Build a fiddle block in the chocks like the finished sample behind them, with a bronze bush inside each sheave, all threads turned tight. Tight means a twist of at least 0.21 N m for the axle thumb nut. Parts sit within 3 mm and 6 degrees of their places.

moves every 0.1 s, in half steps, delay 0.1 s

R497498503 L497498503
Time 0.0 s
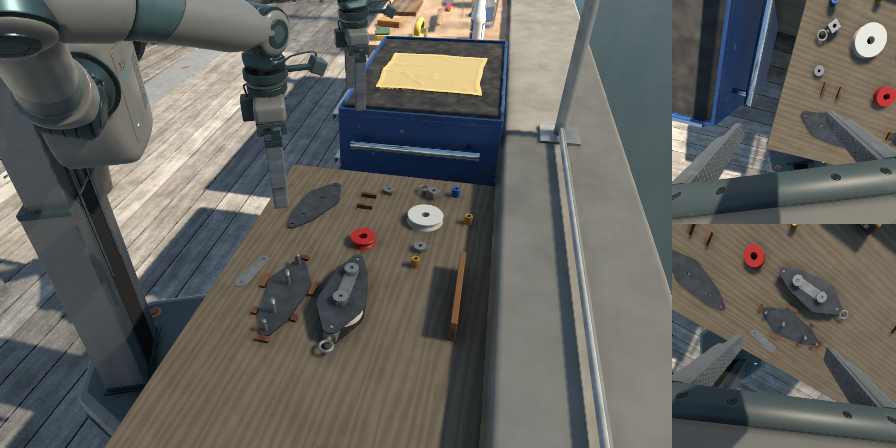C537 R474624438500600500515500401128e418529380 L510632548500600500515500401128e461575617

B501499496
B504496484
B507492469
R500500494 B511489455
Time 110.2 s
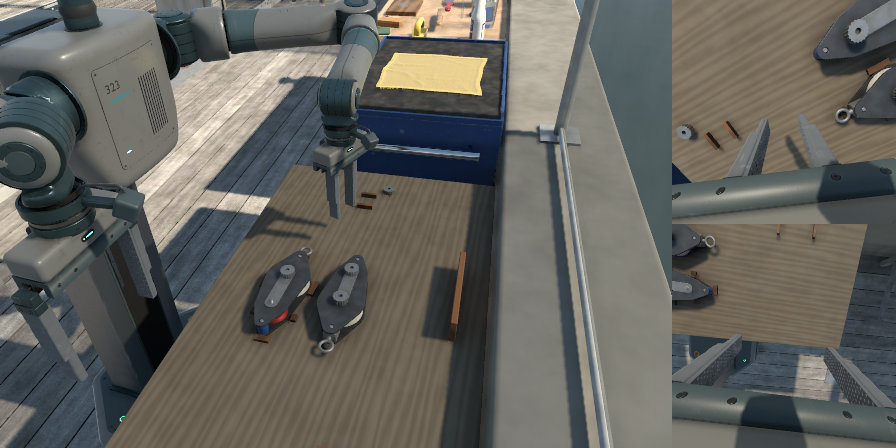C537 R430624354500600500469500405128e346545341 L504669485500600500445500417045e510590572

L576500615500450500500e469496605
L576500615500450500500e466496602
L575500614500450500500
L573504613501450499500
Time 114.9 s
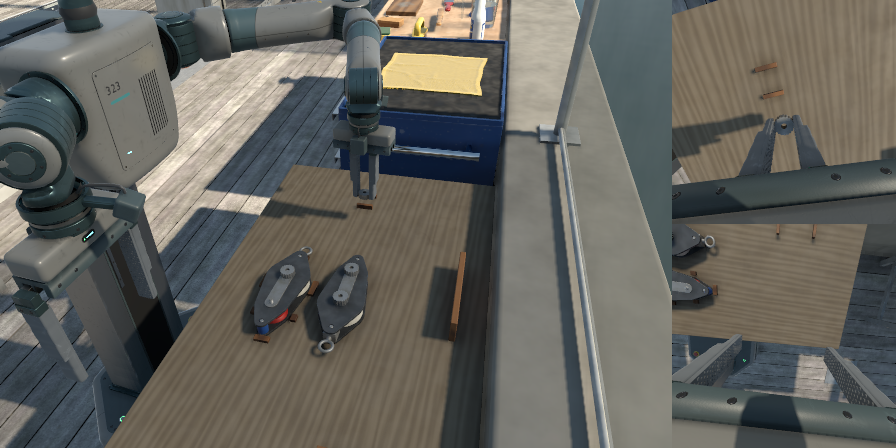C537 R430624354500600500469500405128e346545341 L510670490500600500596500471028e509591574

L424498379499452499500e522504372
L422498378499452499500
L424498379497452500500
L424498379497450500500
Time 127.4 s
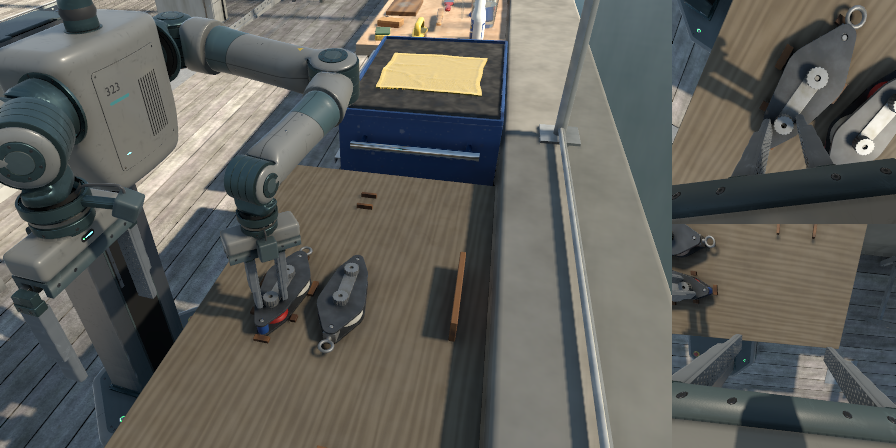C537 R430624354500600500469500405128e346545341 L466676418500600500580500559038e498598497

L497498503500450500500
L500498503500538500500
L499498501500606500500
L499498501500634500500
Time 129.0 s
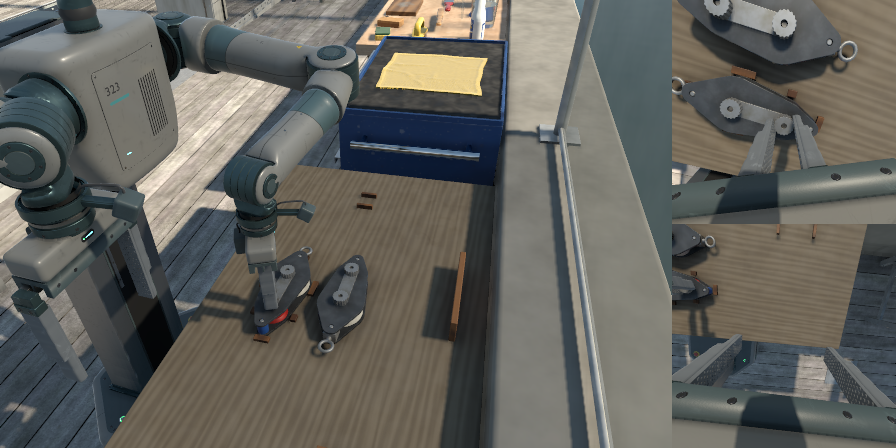C537 R429624354500600500469500405128e346545341 L466676418500600500494500400028e498596496

L499498501499644501500
L499498501499644501500
L499498501499644501500
L499498501497644500500
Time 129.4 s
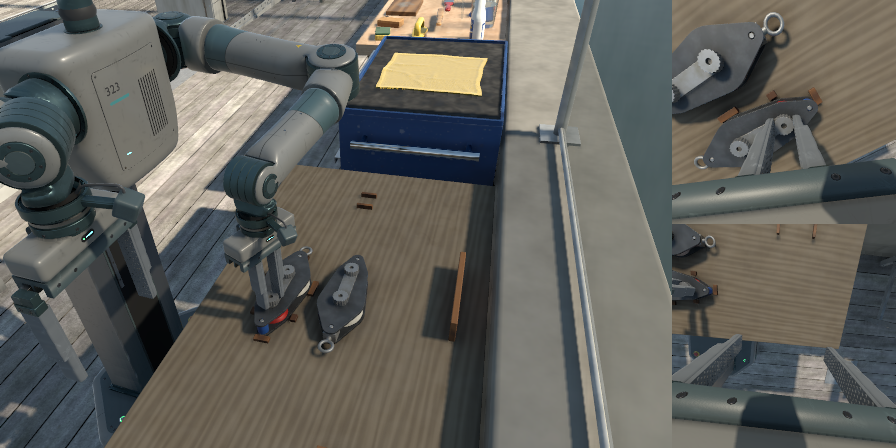C537 R429624354500600500469500405128e346545341 L466676418500600501422500437028e498595496

L499498501497644500500
L499498501499636501500
L499498501500598500500
hold
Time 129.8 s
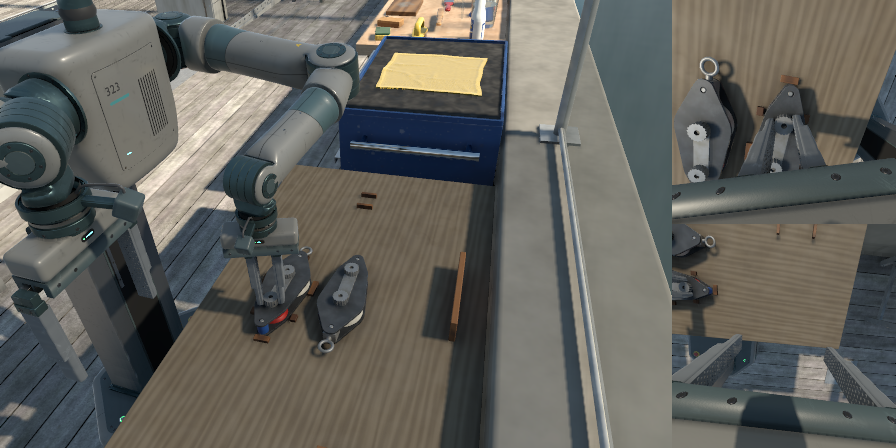C537 R430624354500600500469500405128e346545341 L466677418500600500401500513028e498595496

hold
hold
hold
hold
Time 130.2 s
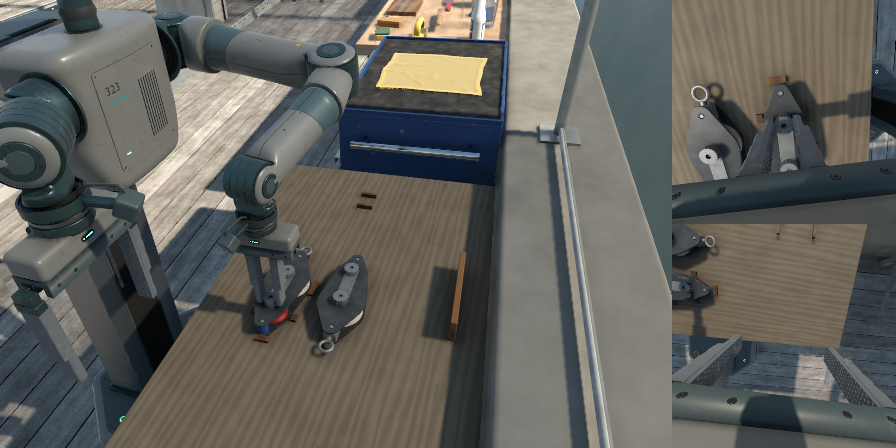C537 R430624354500600500469500405128e346545341 L466677418500600500404500527028e498595496

L499498501500454500510
L499498501500408500500
L499498501500372500500
L499498504500360500500
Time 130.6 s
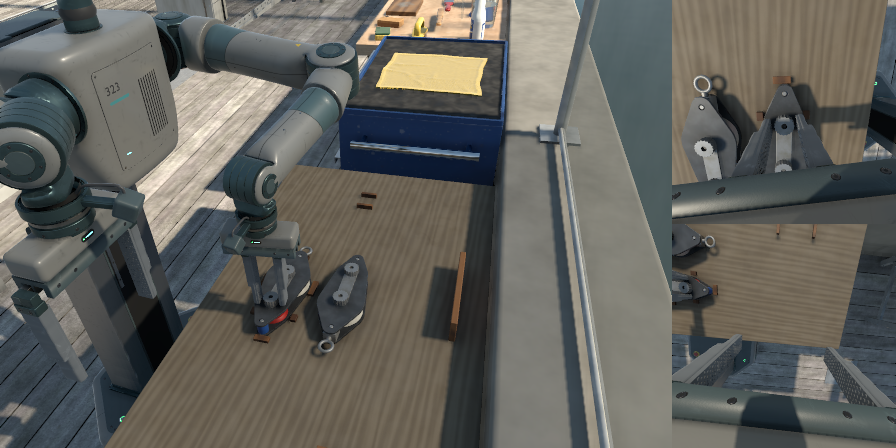C537 R429624354500600500469500405128e346545341 L466676418500600500400500497038e498595496

L499498504500356500500e500498500
L499498504500356500500
L499498501500356500500
L499498501500356500500
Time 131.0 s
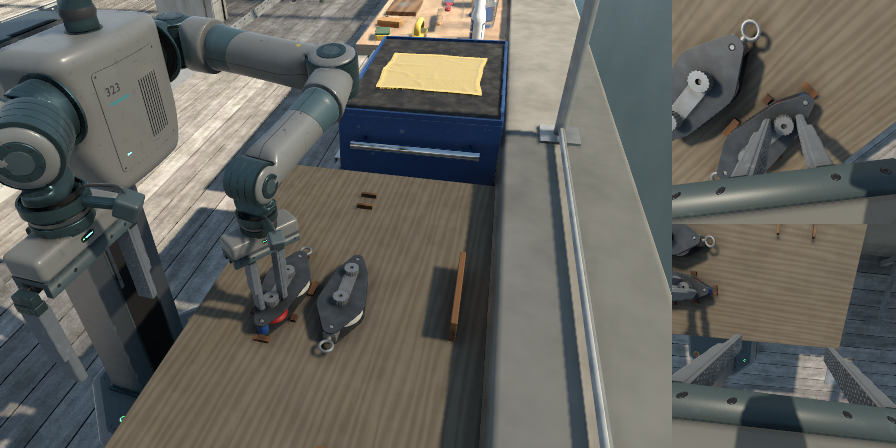C537 R430624354500600500469500405128e346545341 L466676418500600500435500424038e498595496

L499498501500356500500
L499498504500356500500
L499498504500358500500
L499498504500358500500
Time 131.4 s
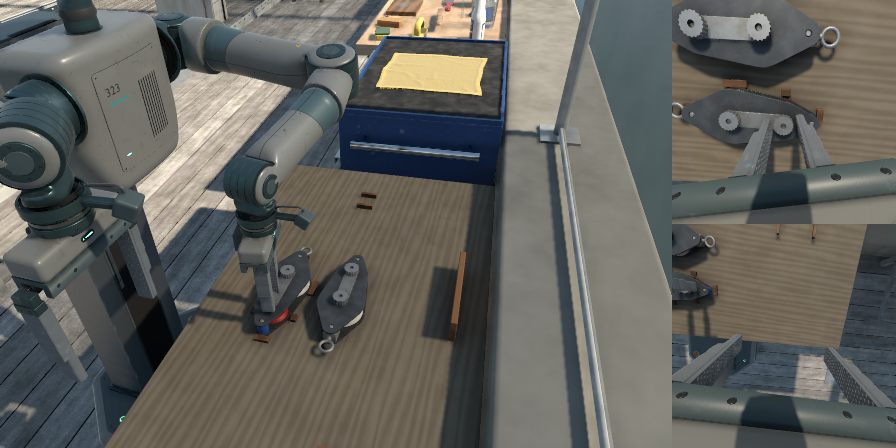C537 R430624354500600500469500405128e346545341 L466676418500600500512500401038e498595496

L499498501500356500500
L499498501500356500500
L499498501500356500500
L499498501500356500500
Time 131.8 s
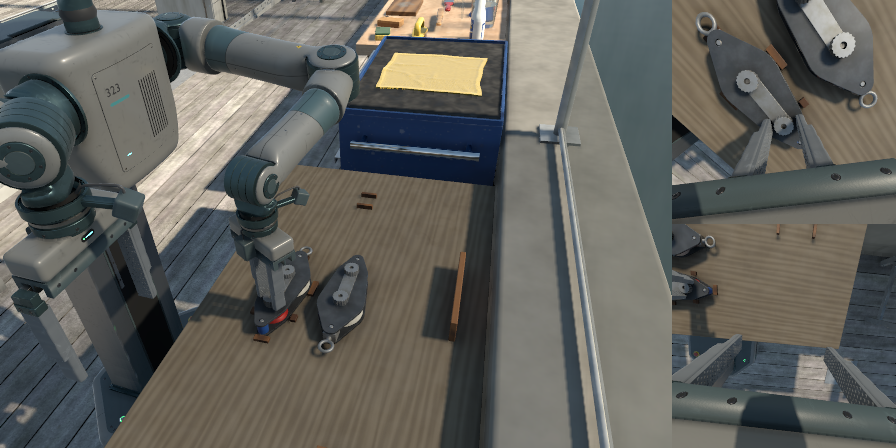C537 R430624354500600500469500405128e346545341 L466676418499600500582501442038e498596496

L499498501499356499500
L499498501499356499500
L497498503500358500500
L500498503500358500500
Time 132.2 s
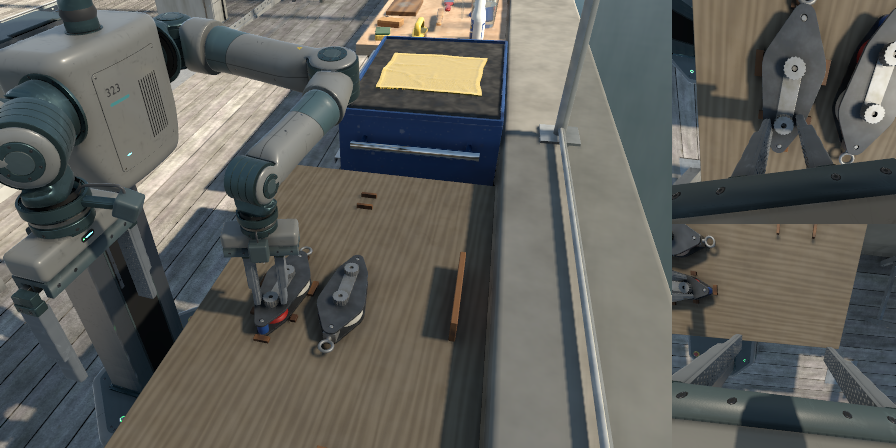C537 R430624354500600500469500405128e346545341 L466676418500600500598500522038e498597497

L500498503500356500500
L500498503501372499462
L497498503500448500500
L497498503500538500500
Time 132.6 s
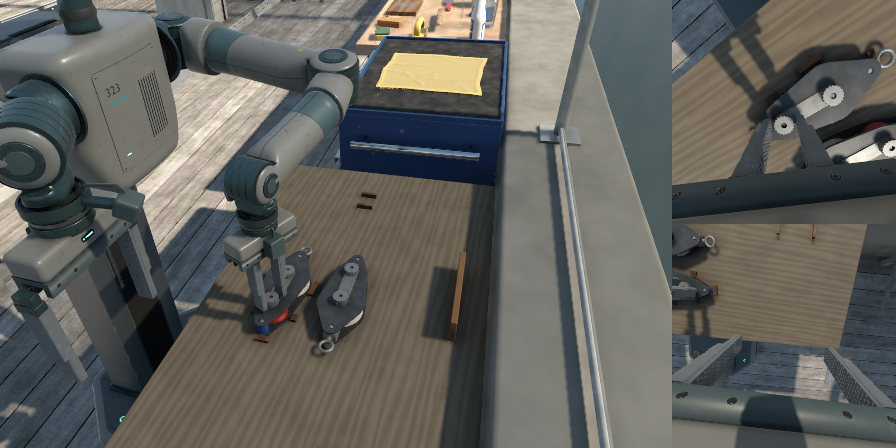C537 R430624354500600500469500405128e346545341 L466676418500600500554500584028e498598497

L497498503500606500500
L497500503500634500500
L497498503500642500500
L497498503500644500500
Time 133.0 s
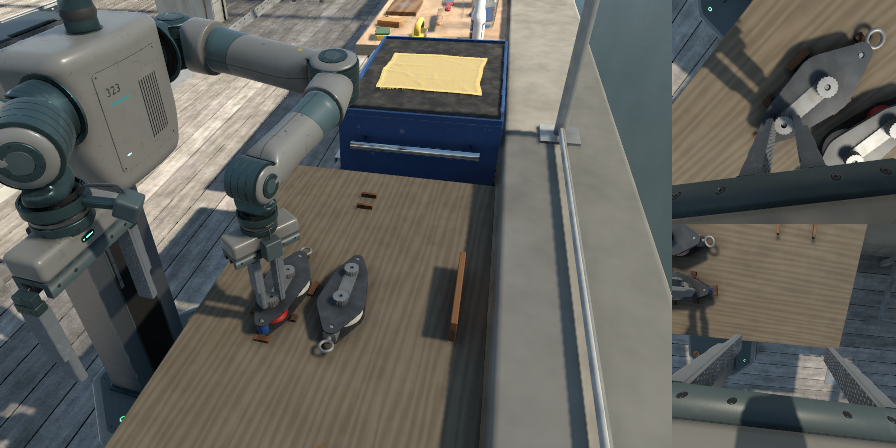C537 R430624354500600500469500405128e346545341 L466676418500600500590500544027e498598496

L499498504500644500500
L499498504500644500500
L500498503500644500500
L500498503500642500500
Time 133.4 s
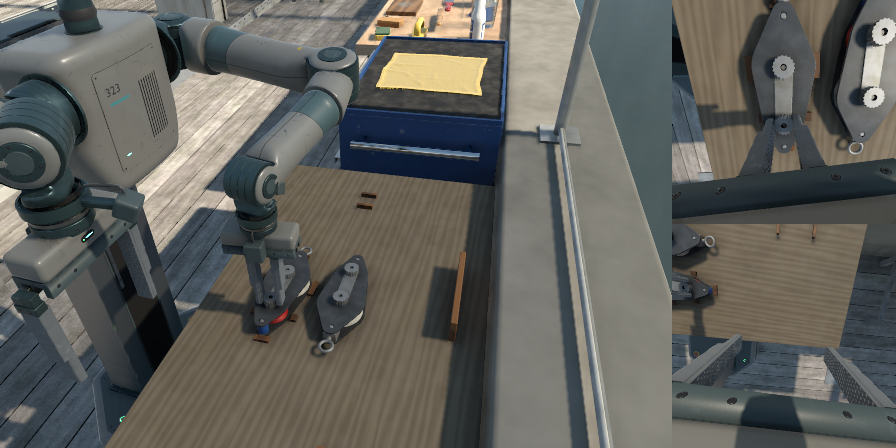C537 R429624354500600500469500405128e346545341 L466677418500600500593500463027e498597496

L500498503500642500500
L500498503500644500500
L500498503499644501500
L500498503499644501500
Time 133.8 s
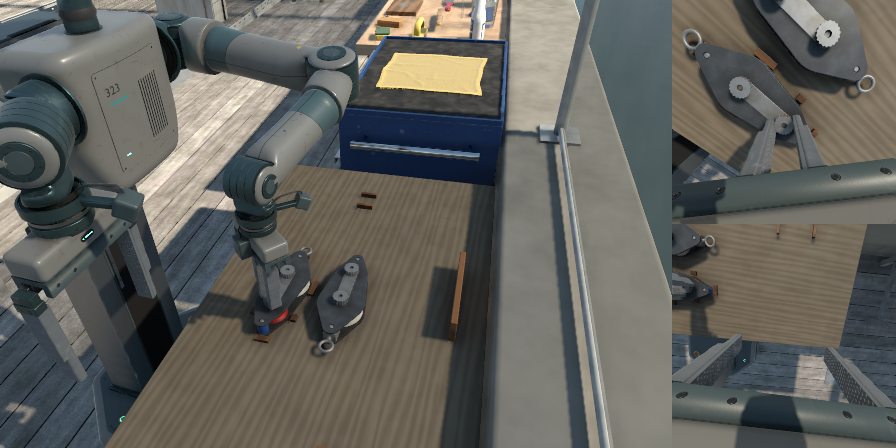C537 R429624354500600500469500405128e346545341 L466677418500600500535500406027e498596496

L500498503500644500500
L501498501499644499500
L501498501499644499500
L500498500499642499500
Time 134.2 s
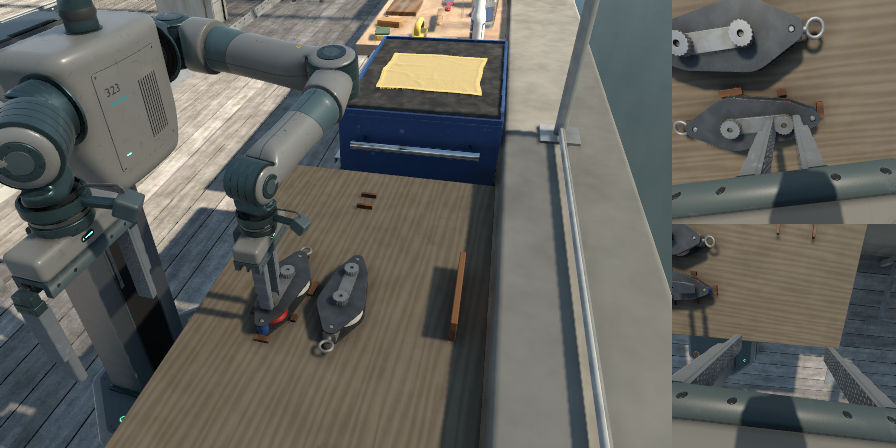C537 R429624354500600500469500405128e346545341 L466677418500600501454500411027e498596496

L500498500497642500500
L500498500497644500500
L500498500497644500500
L500498500499636501500
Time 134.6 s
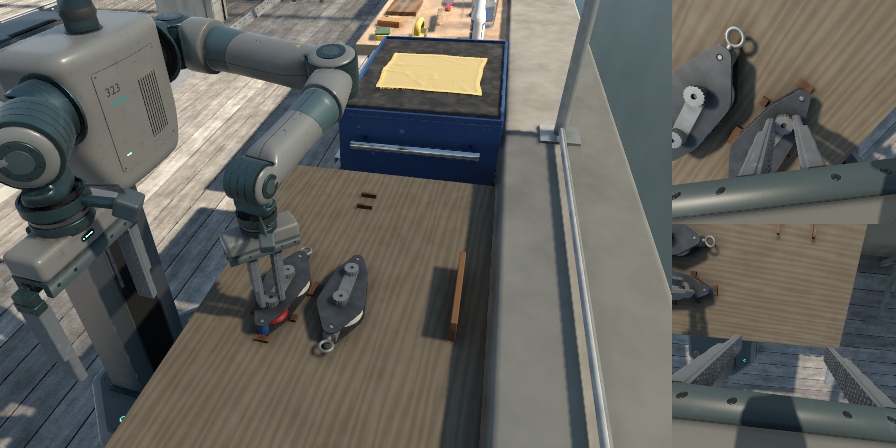C537 R430624354500600500469500405128e346545341 L466677419500600500403500474027e498595496

L500498500499598501500
hold
hold
hold
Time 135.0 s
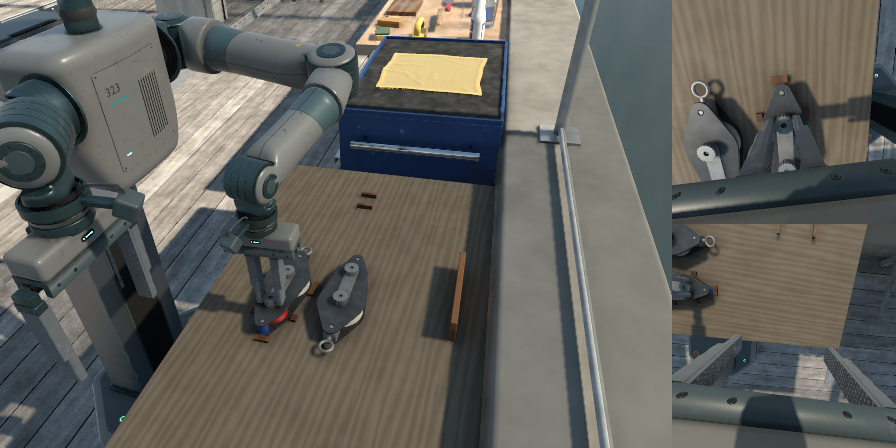C537 R429624354500600500469500405128e346545341 L466677419500600500403500526027e498595496

hold
hold
L497498500500454500511
L497498500500408500500
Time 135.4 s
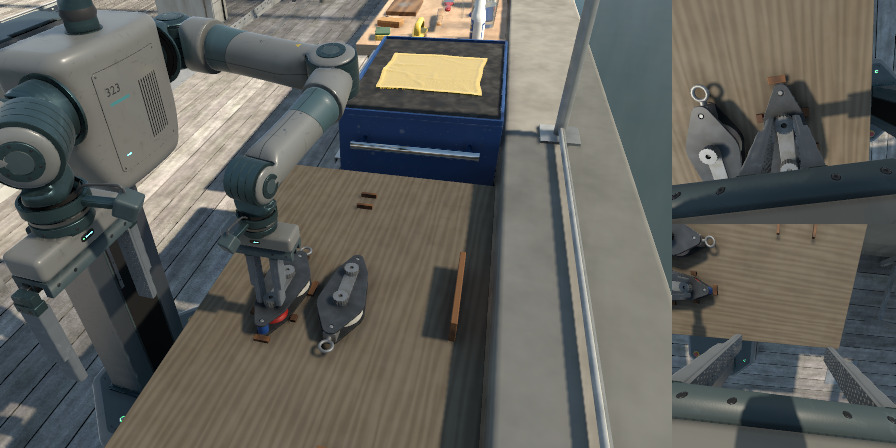C537 R429624354500600500469500405128e346545341 L466677419500600500404500526028e498595496

L499498501500372500500
L499498501500360500500
L499498504500356500500e499500499
L497498503500356500500
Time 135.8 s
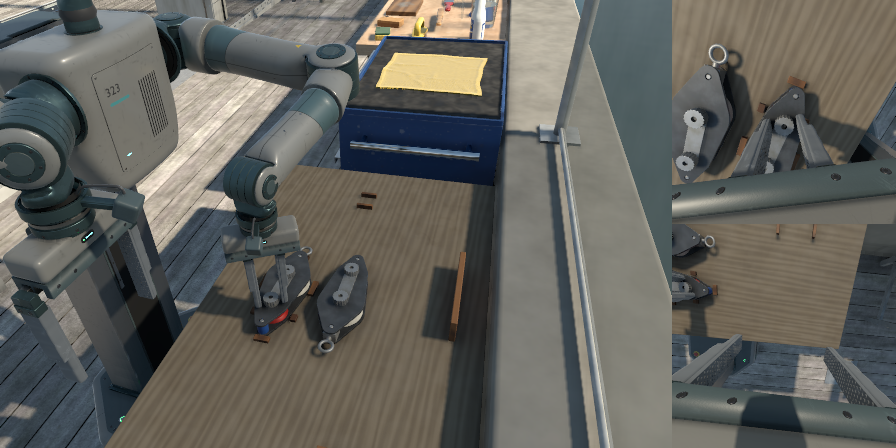C537 R429624354500600500469500405128e346545341 L466677418500600500409500458038e498595496

L497498503500356500500
L499500501500356500500
L500500503500356500500
L500498503499356499500
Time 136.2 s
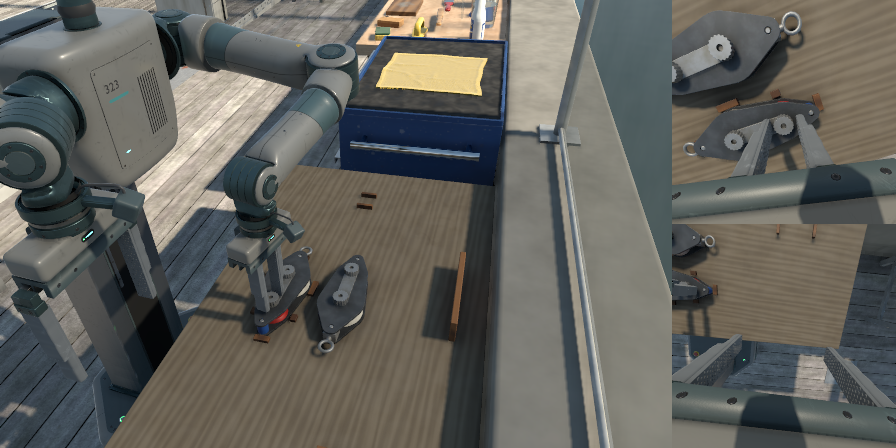C537 R429624354500600500469500405128e346544341 L466677418500600501471500404038e498596496

L500498503499358499500
L499496501500358500500
L499498501500356500500
L497498503500356500500
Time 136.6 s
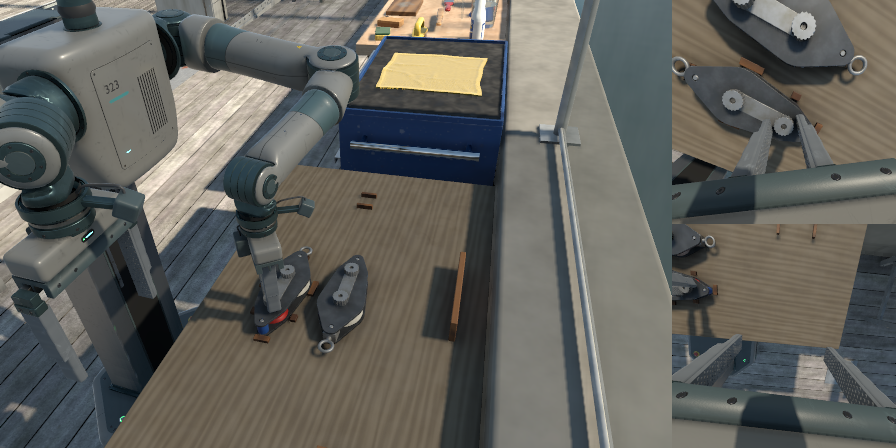C537 R429624354500600500469500405128e346544341 L466677418500600500551500414038e498597496

L497498503500356500500e500504500
L497498503500356500500
L499498501500356500500
L499498501500356500500
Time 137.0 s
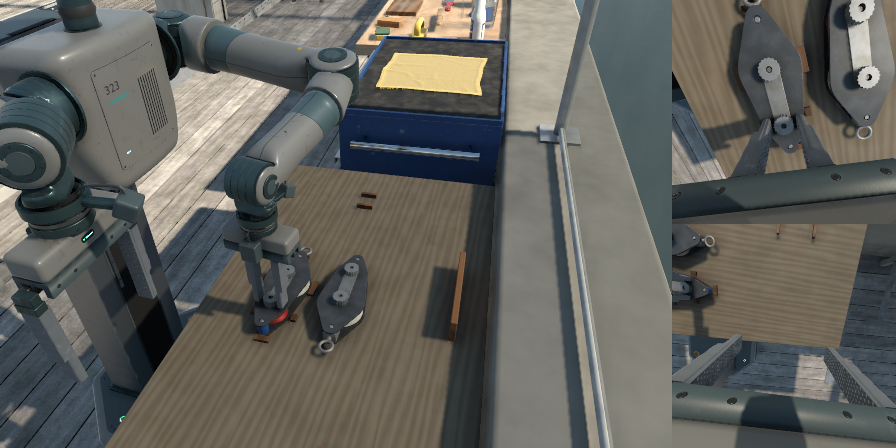C537 R429624354500600500469500405128e346544341 L466677418500600500598500480038e498598496

L499498501500358500500
L499498504500358500500
L499498504500358500500
L499498504500356500500
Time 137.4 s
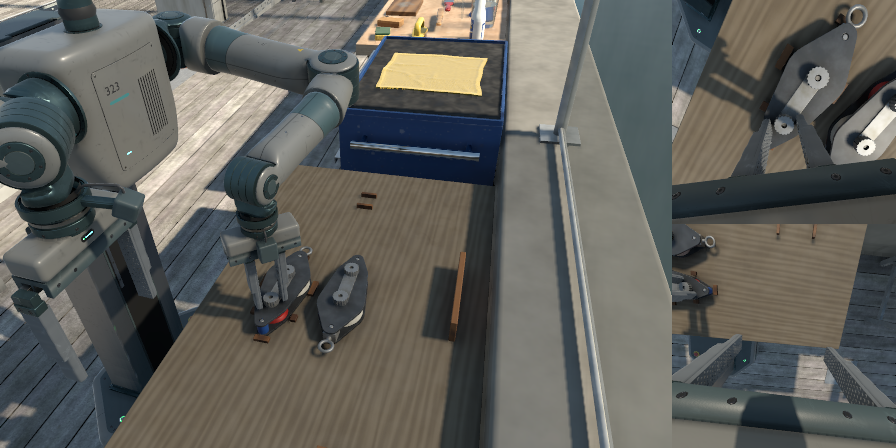C537 R430624354500600500469500405128e346544341 L466677418499600500581500559038e498599497

L499498501500356500500
L499498501501372499461
L499498501501448499500
L499498501500538500500
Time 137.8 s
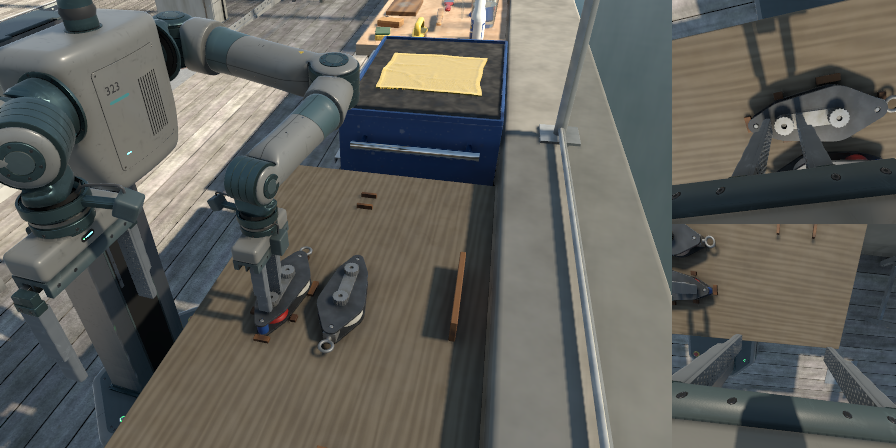C537 R430624354500600500469500405128e346544341 L466677418500600500516500599027e498600497

L499498501500606500500
L499498501500634500500
L499498501499642499500
L499498501499642499500
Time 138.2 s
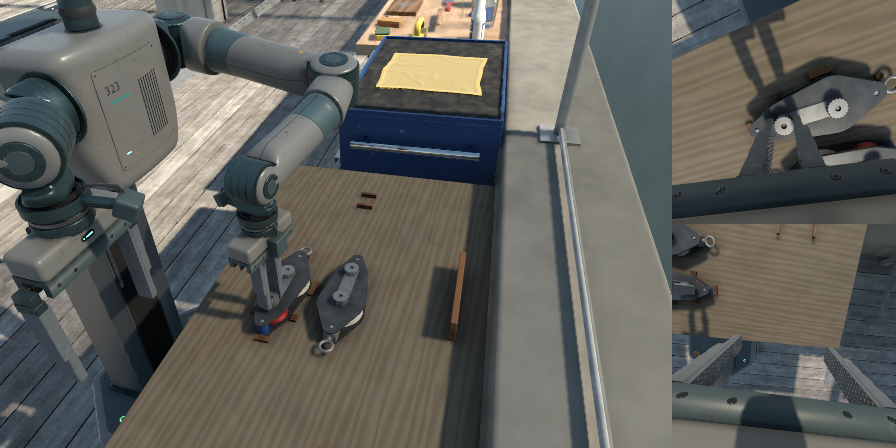C537 R429624354500600500469500405128e346544341 L466677418499600500565500576027e498599497

L499498501499644499500
L499498501499644499500
L499498501500644500500
L499498501499644501500
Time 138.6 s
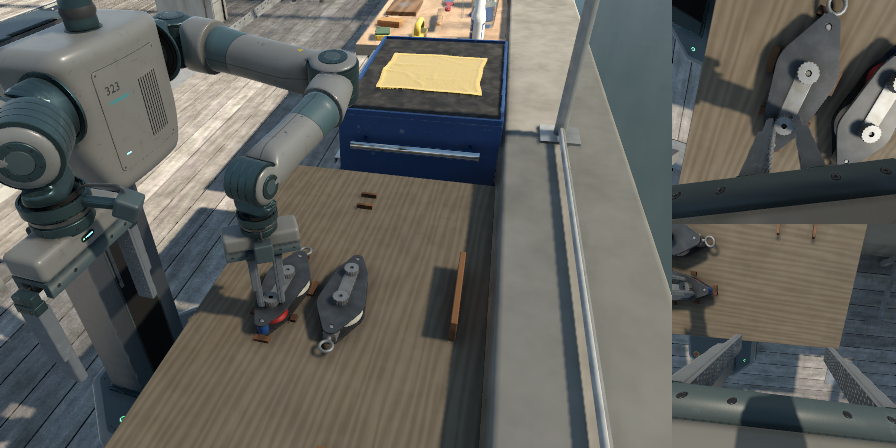C537 R430624354500600500469500405128e346544341 L466677418500600500600500504027e498598496

L499498501499644501500
L499498501499644501500
L499498501499642501500
L499498501499642501500
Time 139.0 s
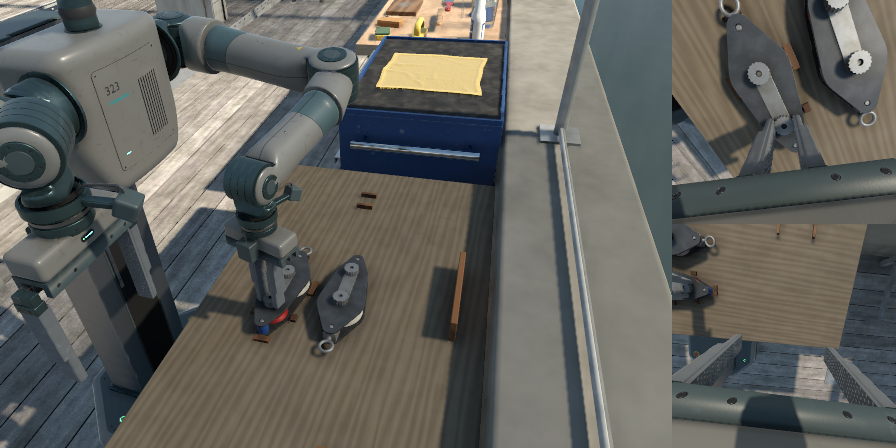C537 R429624354500600500469500405128e346544341 L466677418500600500570500428027e498597496

L499498501499644501500
L499498501500644500500
L499498501500644500500
L499498501500644500500
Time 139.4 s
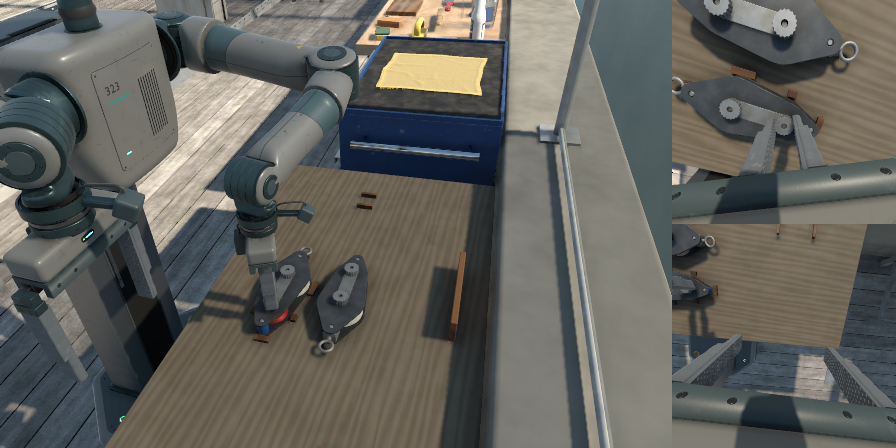C537 R430624354500600500469500405128e346544341 L466677418500600500494500400027e498596496

L499498501499644501500
L499498501499644501500
L499498501499644501500
L499498501497644500500
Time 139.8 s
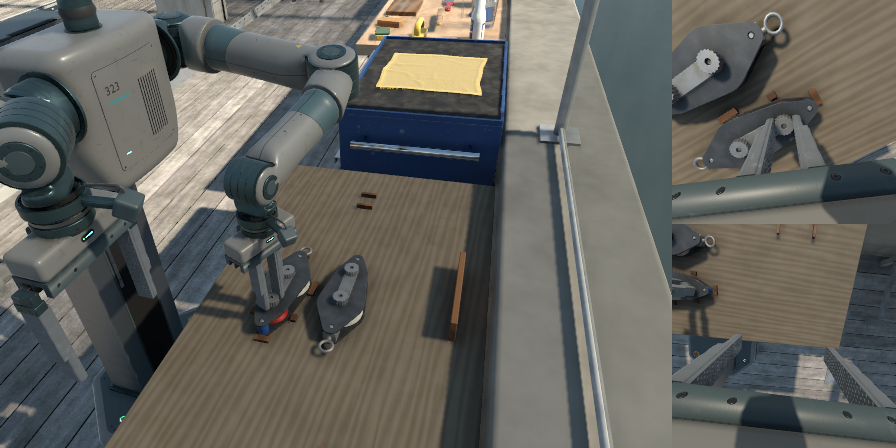C537 R429624354500600500469500405128e346544341 L466677418500600501422500437027e498596496

L499498501497644500500
L499498501499636501500
L499498501499596501500
L499498501500552500500
